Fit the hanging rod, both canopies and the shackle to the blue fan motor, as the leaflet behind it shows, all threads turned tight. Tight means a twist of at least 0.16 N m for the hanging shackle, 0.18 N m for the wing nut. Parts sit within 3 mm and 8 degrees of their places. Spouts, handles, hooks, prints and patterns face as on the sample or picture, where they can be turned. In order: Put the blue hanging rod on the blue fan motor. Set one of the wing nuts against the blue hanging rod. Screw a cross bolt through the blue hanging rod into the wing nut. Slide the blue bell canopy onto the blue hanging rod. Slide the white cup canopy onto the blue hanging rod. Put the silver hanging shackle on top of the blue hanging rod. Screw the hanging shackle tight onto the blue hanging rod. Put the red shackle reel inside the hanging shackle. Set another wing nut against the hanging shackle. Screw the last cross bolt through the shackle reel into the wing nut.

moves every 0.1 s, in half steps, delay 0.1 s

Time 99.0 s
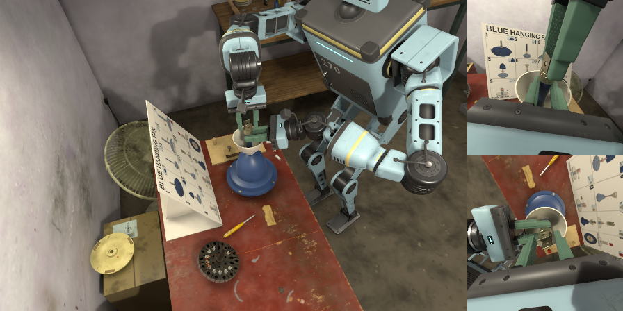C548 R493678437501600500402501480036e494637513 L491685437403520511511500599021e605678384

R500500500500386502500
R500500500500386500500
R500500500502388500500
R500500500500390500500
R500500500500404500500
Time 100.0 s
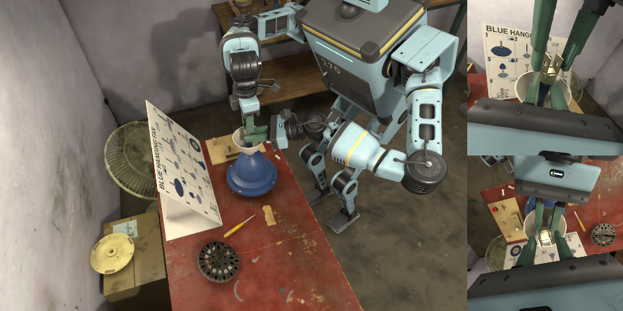C548 R493677437500600499525499403036e494638512 L491685437403520511511500599021e605678384

R500500500500500500464
hold
hold
hold
R500500500500506500500
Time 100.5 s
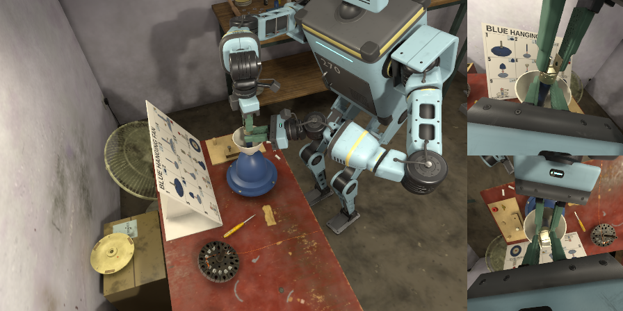C548 R493677437501600500525499403021e494638512 L491685437403520511511500599021e605678384

R500500500500530500500
R500502500500560500500
R500502500500588500500
R500502500500608498500
R500502500500618498500
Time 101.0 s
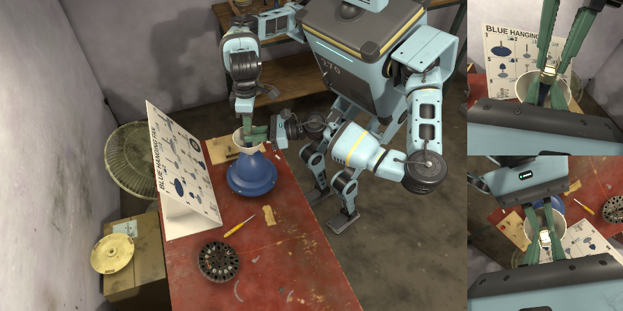C548 R493677437500600500475500403021e494638512 L491685437403520511511500599021e605678384

R500502500500620500500
R500502500500620500500
R500502500498620500500
R500502500498620500500
R500502500500620498500e501490502 Le500500500
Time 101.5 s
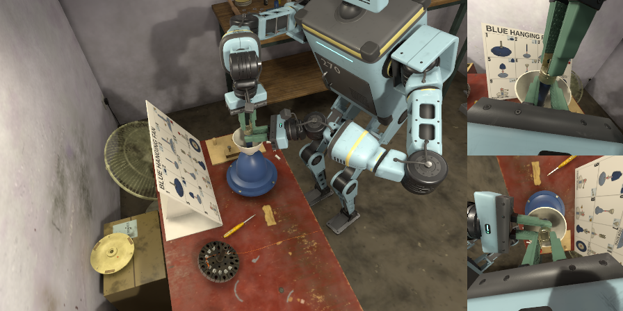C548 R493678437500600500401500489021e494637512 L491685437403520511511500599021e605678384

R500502498500620498500
R500502500500620500500
R500502500500620500500
R500502500498620500500
R500502500500620500500
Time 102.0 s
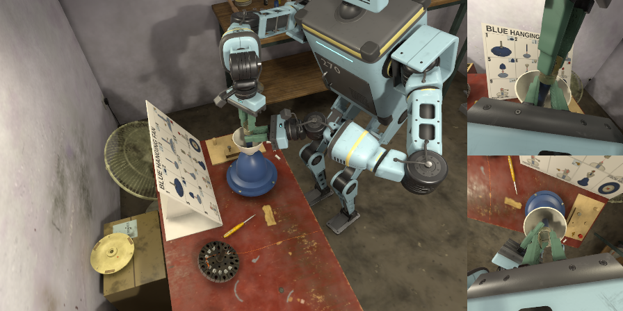C548 R493678437501600500437500577021e494635513 L491685437403520511511500599021e605678384

R500502500500620500500
R500502500500620500500
R500502500498620500500
R500502500498620500500
R500502500500618498500
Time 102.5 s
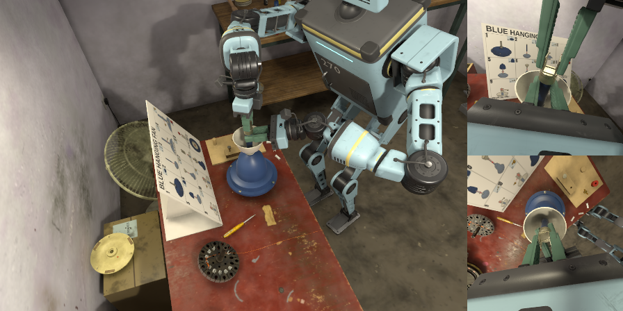C548 R493678437500600500541500591021e494634513 L491685437403520511511500599021e605678384

R500502500500602498500
R500502500500582500500
R500502500500564500500
R498502500500550500500
R498502500500538500500
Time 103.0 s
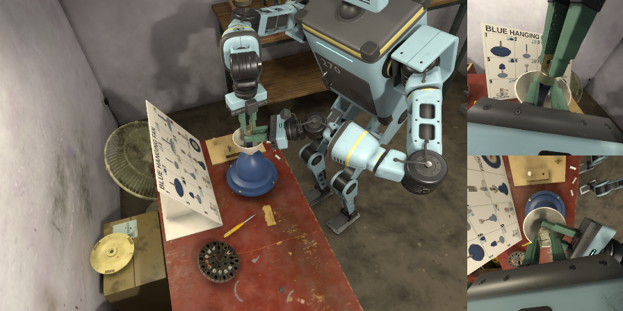C548 R493678437500600500594500535021e495633513 L491685437403520511512500599020e605678384

R500502500500528500500e505480505
R502504500500520500500e515452506
R500502502500516500500e524438504
R498502501500510500500e522452502
hold
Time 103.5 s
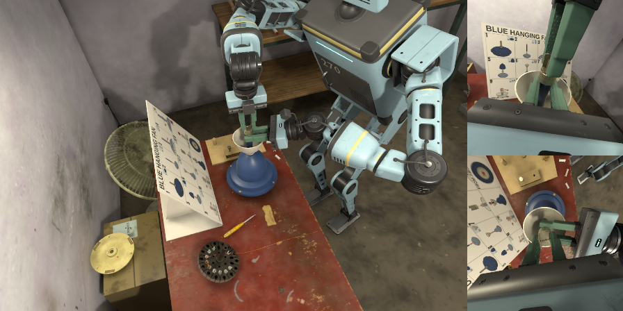C548 R493678436501600499599500516021e498624514 L491685437403520511511500599020e605678384

hold
hold
R498502501500502500515
hold
hold
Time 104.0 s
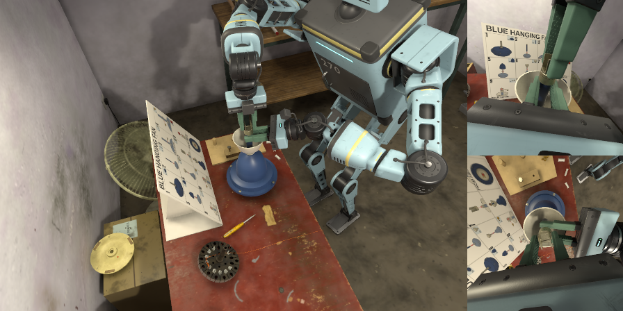C548 R493678437501600499599499515034e499622514 L491685437403520511511500599020e605678384

hold
R500496500
R500490500
R502480500 L500500500500500500500
R502470499 L500500500500496500500
R500464502500494502500 L500500500500494500500
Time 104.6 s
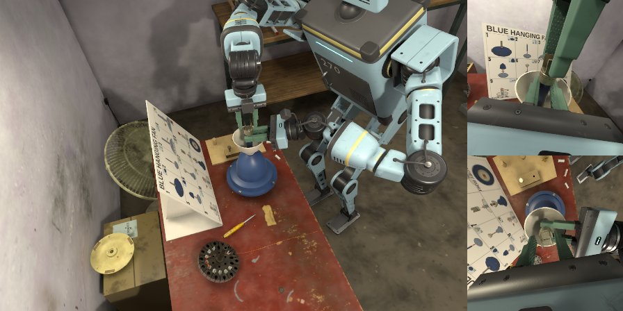C548 R493676437501600499599499514036e499621514 L491685437403520511511500599020e605679384

R496464507501484502500 L500500500500494500500
R492472516502468507500 L500500500500494500500
R485484525504450509500 L500500500500492500500
R481496534505432514500
R477508540506418516500
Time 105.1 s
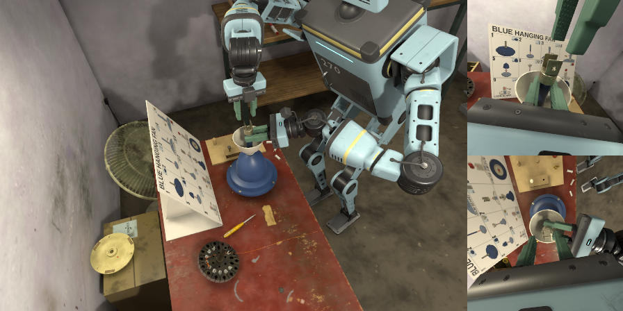C548 R491668440496600500593503537036e499617517 L491685437402520504504500600020e603680385

R476512543506410516500
R474512545506408516500
R474512543506408518500
R477512542506410518500
R479512542506410516500
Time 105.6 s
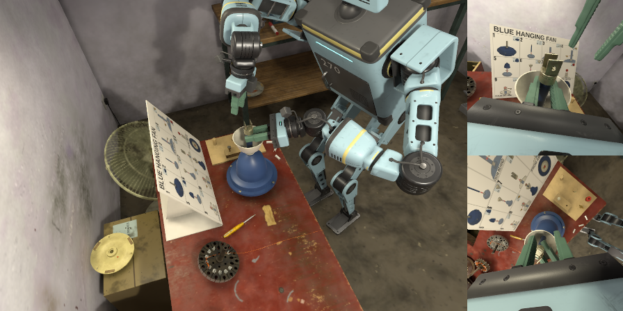C548 R484671452480598494528511595036e488616534 L491685437402520504504500600020e603681385

R479514542506408516500e468506568
R477516540506410518500
R478520538503414519500
R481532534497420520500
R482548530486428521500
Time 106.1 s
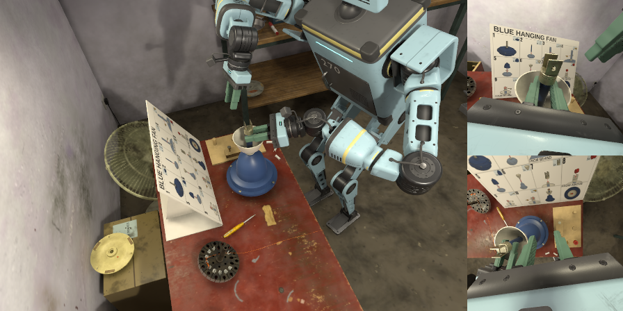C548 R478676463474594478447505585036e480620553 L491685437402520504504500600020e603681385

R484566523476440523500 L500500500
R485582517465452522500e474568586
R488590513460458521500e479580590
R491592512456460520500e485596589 Le500500500
R493594513454460519500
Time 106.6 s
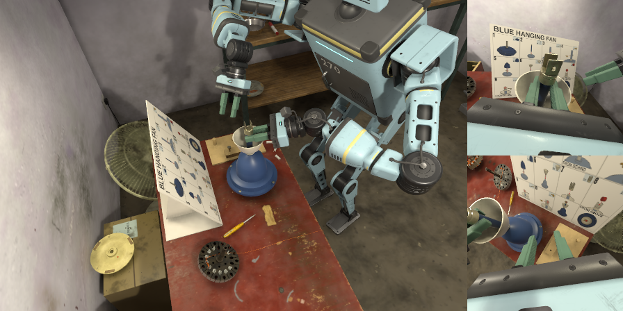C548 R474693468474580445414507551036e474634572 L491685437402520504504500600020e603680385

R493592513454460519500
R493588513458462518500
R493574511463468517500
R495560511470474513500e528600542
R498544510479482509500
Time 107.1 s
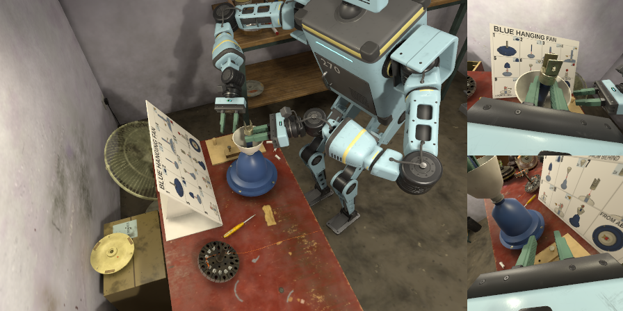C548 R473718471490546412401503513036e477669594 L491685437402520504504500600020e603680385

R496524507486490507500
hold
hold
hold
hold
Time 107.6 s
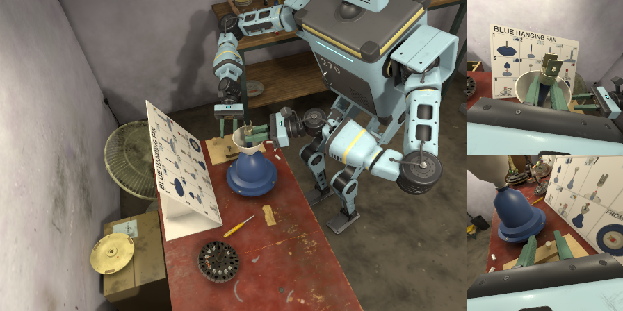C548 R472723473494538408400500506036e480675596 L491685437402520504504500600020e603680385

hold
R499508496
R499516489
R500526485
R501532482
R498532483e506536485
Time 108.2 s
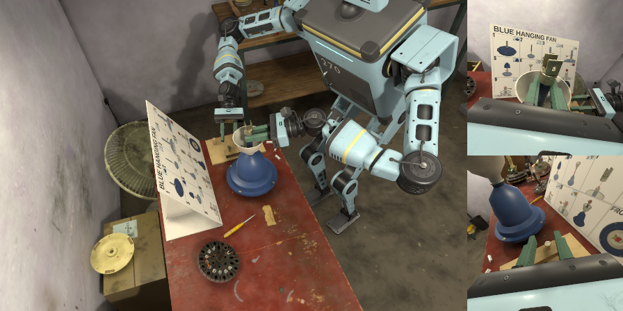C548 R472728470494538408400500506036e480679593 L491685437402520504504500600020e603680385

R500526485
R500518492
R499508496
R499504498
hold
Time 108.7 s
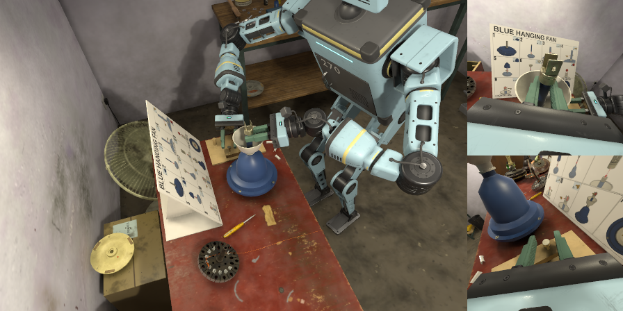C548 R472732468494538408400500506036e481684590 L491685437402520504504500600020e603680385

R500500500
hold
R500500500500500500464
R500500500
hold
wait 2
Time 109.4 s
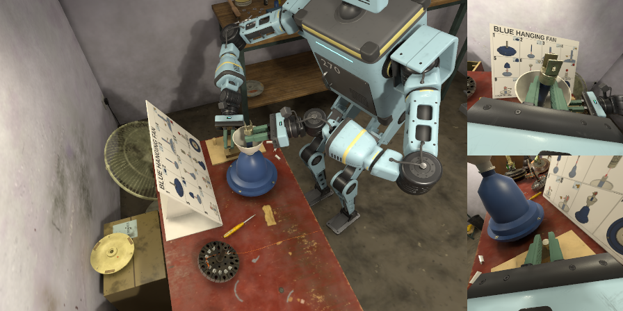C548 R472732468494538408400500506014e481684590 L491685437402520504504500600020e603680385

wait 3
R500496500 L500500500500500500515
R500490500
R500480500 L506498500
R500470500e499490506 L513498499
R500456500501500496500e496480507 L523496500
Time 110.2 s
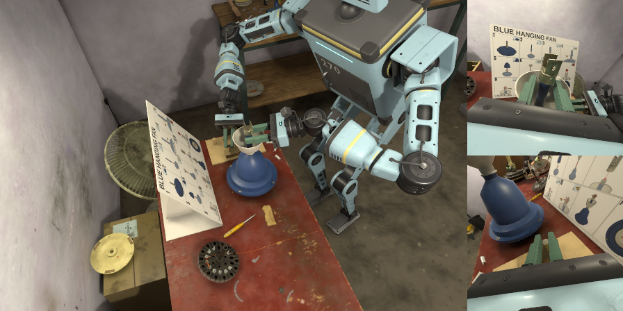C548 R472729468494538408400500507014e480682591 L492685437402520504504500600035e604680385

R500448500504502491500e488460505 L531492502
R498442501509504480500e478432496 L538482506
R499440506514504471500 L541478510500498498500
R499450506514504469500 L530480518501496496500
R497464505514504471500 L518490525501496494500
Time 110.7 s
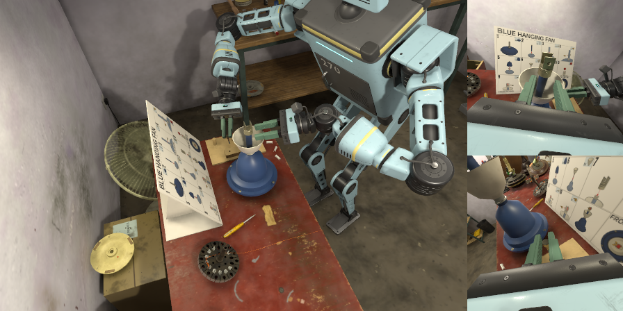C548 R471714468499545411402516510014e475663590 L501681438402521503503500600035e608678383

R495474505514506471500e491434485 L509494527500496492500
R495472505511506472500e498464500 L508494527500494492500
R499468506513506466500e501492504 L507498537501492490500
R496454509521508452500 L502510565503486480500
R497440512527510437500 L493520591503478472500
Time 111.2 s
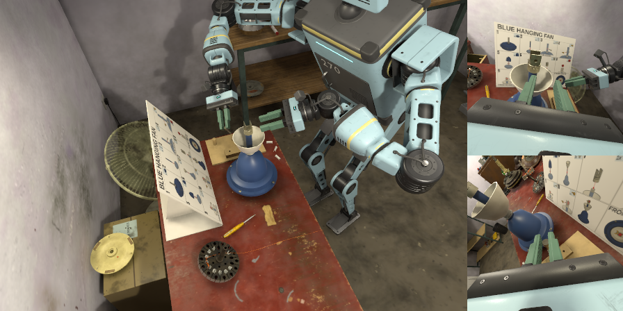C548 R470707470507554416409539517014e474654589 L504680445404527498498499600035e601678385

R497432512528510431500 L489532607505476466500
R497430512528510431500 L488542604506476462500
R499428512530510431500 L491552593507478458500
R501430511530510433500 L490562580510480455500
R499436510526510441500 L489574565515484450500
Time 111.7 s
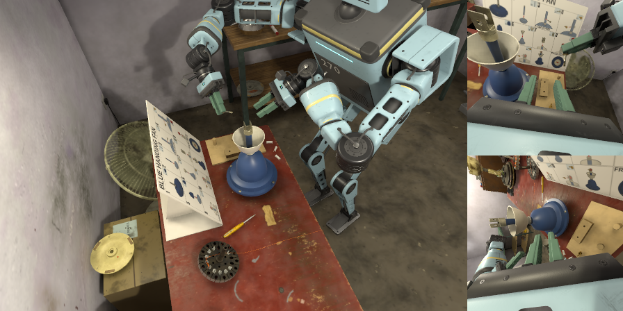C548 R469690473536560429449577540014e473650585 L501690470419556482477498597035e565681409

R498448508521508452500e496482474 L488584555518488447500e463508563
R497462503515504465500e499484481 L488588548520490447500e468482543
R500478502510502478500 L486588546520490447500e473488542
R500492502 L487588544520490445500
R500498502500502498500 L489584545520492447500
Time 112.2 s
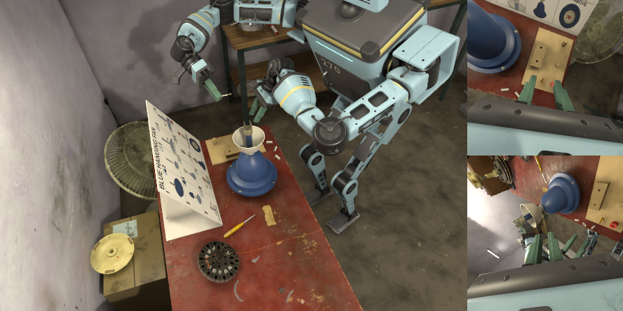C548 R469677475556553436485582556014e473646579 L497714487462592487463498593035e552683430

L490572541518492453500
L492558533516492463500
L495542521511496474500
L497526512506498485500
L499512506504498493500
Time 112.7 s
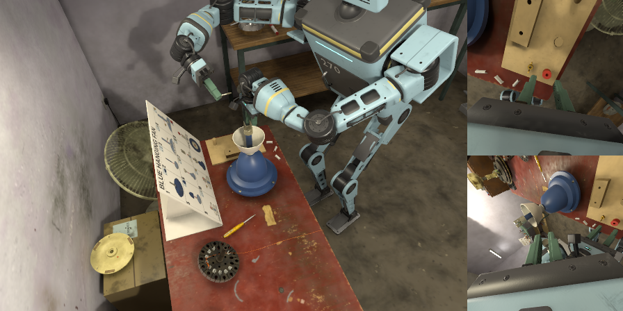C548 R469677475555553436486582556014e473646579 L495730495496600499458500591035e550687442

hold
hold
hold
hold
L500512500
L500524500
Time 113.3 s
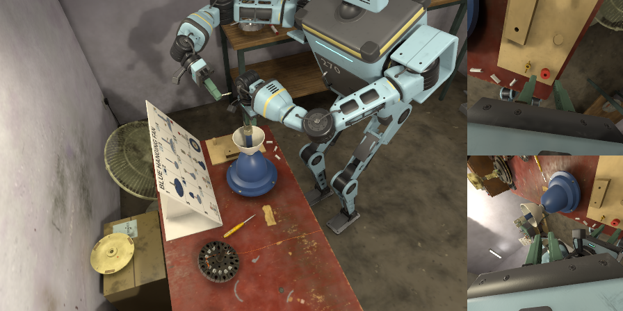C548 R469677475555553436486582556014e473646579 L494731496499600501457499590035e550688443

L500538500
L500542500
L500536500
L500520500
L500508500
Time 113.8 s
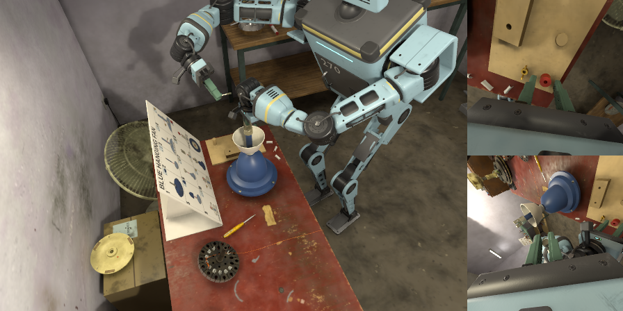C548 R469677475555553436486582556014e473646579 L494740496500600500457499590035e551691444

hold
hold
hold
L500500500498500500497
L500500500498500500496
hold
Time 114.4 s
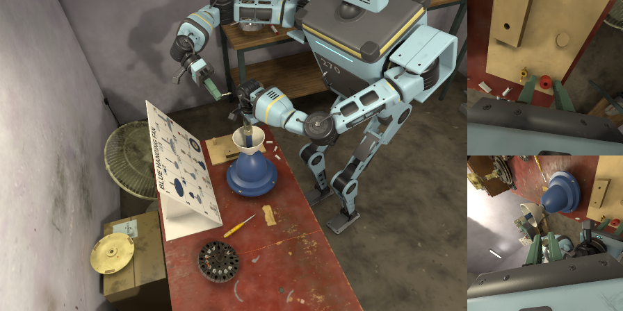C548 R469677475555553436486582556014e473646579 L494741496500600500457500590035e551691445

hold
hold
L500500500502500500497
hold
L500500500500500500497
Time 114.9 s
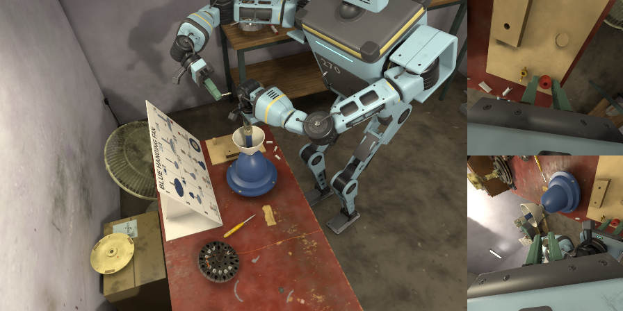C548 R469677475555553436486582556014e473646579 L494741496500600500457500590028e551691445

hold
L500500500500500500497
hold
L500500500500500500497
hold
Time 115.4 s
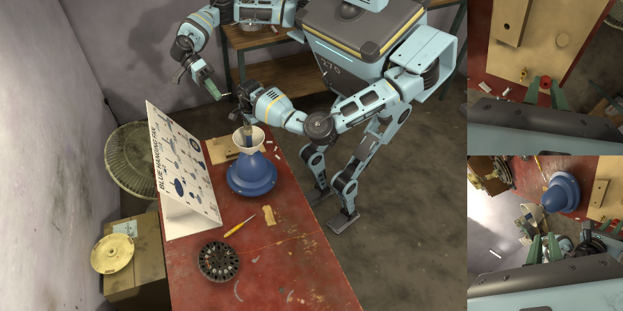C548 R469677475555553436486582556014e473646579 L494741496500600500457500590021e551691444

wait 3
L500494500
L500484500500500502500
L501466496499502506500
L503450488495502511500
L504432478492504523500
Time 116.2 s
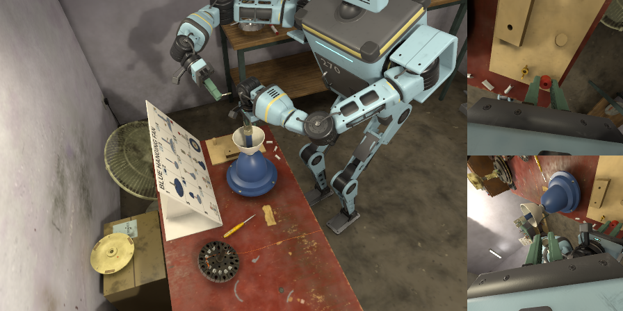C548 R469677475555553436486582556014e473646579 L495737496498600500457499590021e551690443

L506418470488506532500
L509408463483508541500
L513404458481508549500
L513400456480510553500
L511396455480510553500
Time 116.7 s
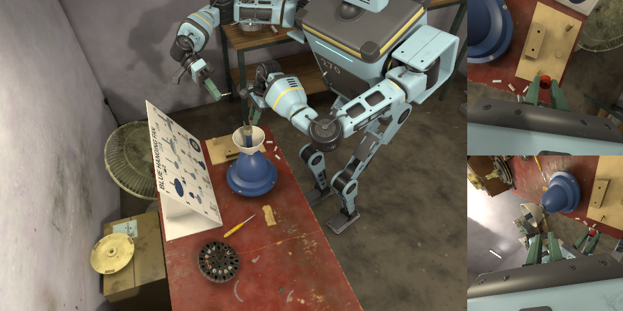C548 R469677475555553436486582556014e473646579 L497715487465593489463497593021e553683429

L511398455480510553500
L511400455480508553500
L506408452484506554500
L499418446488504555500
L491434440489502557500
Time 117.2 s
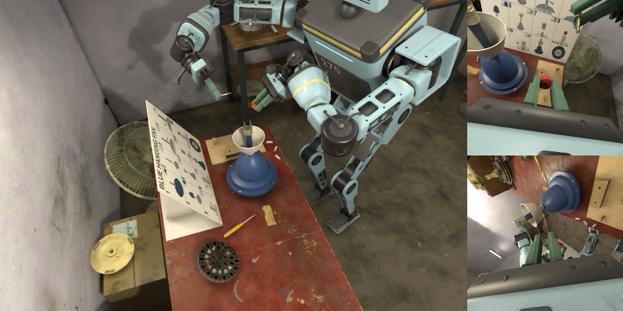C548 R469677475555553436486582556014e473646579 L500688475424561479472497596021e558670413

L486442434491500558500
L483448431495498559500
L481450431497498559500
L483454431498498557500
L485456430496498555500
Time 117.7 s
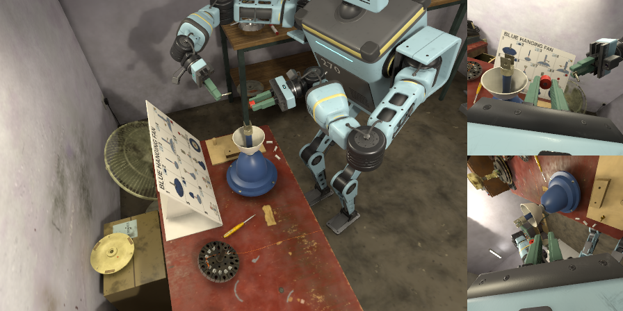C548 R469677475555553436486582556014e473646579 L496672458404513476475488596021e572669398

L488466433496500547500
L492476436497500536500
L497490441498500524500
L498498450500500515500
L499504465
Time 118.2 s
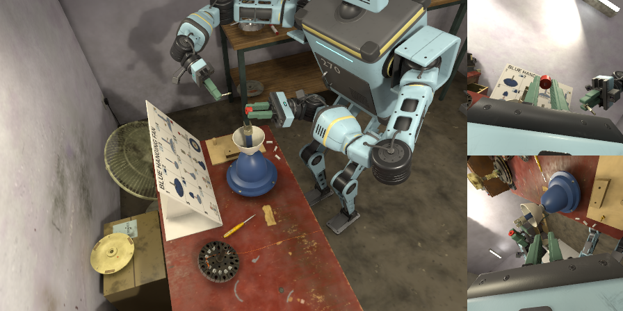C548 R469677475555553436486582556014e473646579 L494664441406476476480482596021e587673389

L499504479500498502500
L499502489
hold
hold
hold
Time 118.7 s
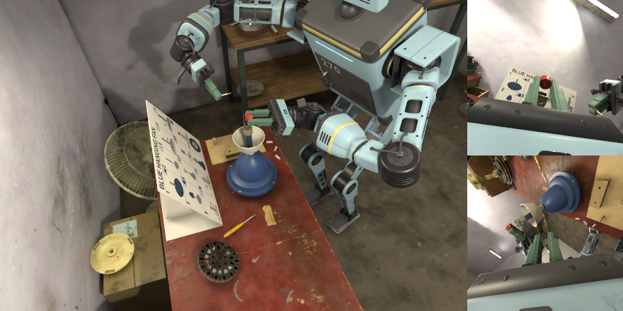C548 R469677475555553436486582556014e473646579 L494665435407473475480481596021e591674388

hold
L500500500502502500500
L498502500502502499500
L498506500
L498508500
L499510504
L499508506e493498502
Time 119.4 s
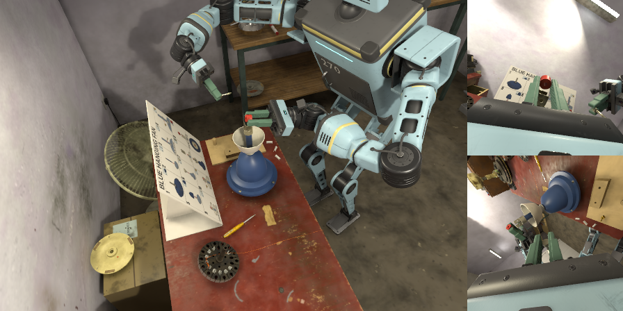C548 R469677475555553436486582556014e473646579 L493666435407474476481480596021e591674388

L499508506498500500500
L499506506492498498500
L499506504483496496500
L500504502475494494500
L502504500477494494500
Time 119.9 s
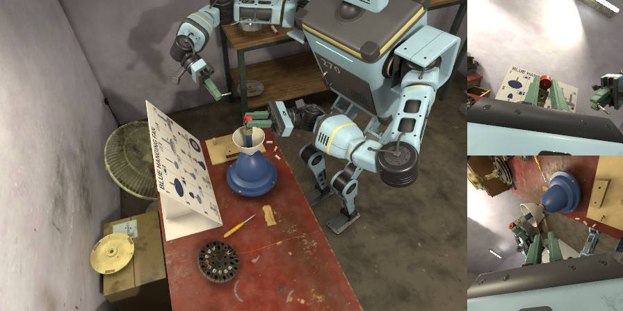C548 R469677475555553436486582556014e473646579 L493668436407474476479487597021e589673388

L504504501487496495500
L504504501497498489500
L500506500503500480500
L498506500506500475500
L496508499507500471500
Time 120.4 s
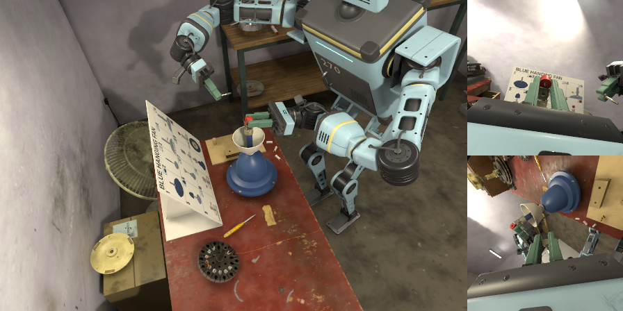C548 R469677475555553436486582556014e473646579 L493669436404483476476499597021e589669387

L496508499506500477500
L496508499504500485500
L498506500502500490500
hold
hold
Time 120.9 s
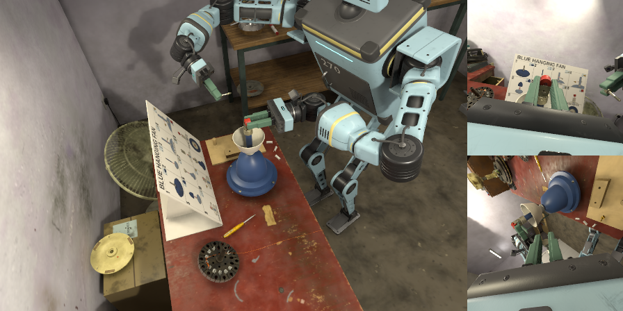C548 R469677475555553436486582556014e473646579 L492671436403500475475499597021e589666387

hold
L500508498
L500514498e500502502
L500516500
L500512500
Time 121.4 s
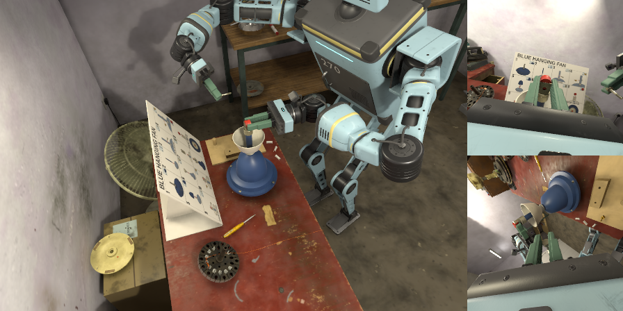C548 R469677475555553436486582556014e473646579 L492673436403500475475499597021e589666387

hold
hold
hold
L500502500500500500513
hold
hold
